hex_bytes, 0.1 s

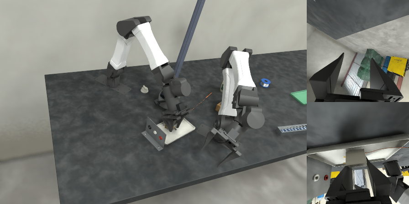R 189 821 834, 38 81 -45, 75 1 67, 39. L 294 728 606, -61 58 -54, 77 26 -59, 75. Camera 840, 8 63 77, 99 -12 0

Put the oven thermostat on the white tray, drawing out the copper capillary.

803800805800800800386800800800800800800000
